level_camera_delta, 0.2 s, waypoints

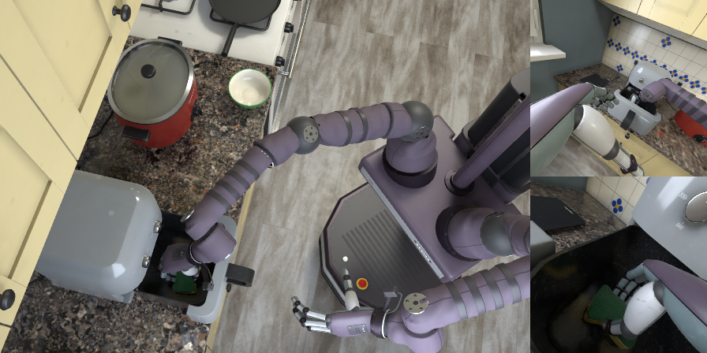R -188 1480 303, 0 99 -10, -100 0 1, 35, tips 15 9 140, 22 60 141, 4 58 141, -13 57 137, -27 54 121. L 165 1236 231, -40 58 71, 86 -4 51, 114, tips 15 24 137, 21 -109 141, 4 -109 141, -13 -110 136, -28 -111 118. Camera 1536, 3 93 38, 100 -3 0

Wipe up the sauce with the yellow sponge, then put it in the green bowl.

R513489518500501500485t500510500i500497499m500497499r500497499l500501500 L500500501500500500500
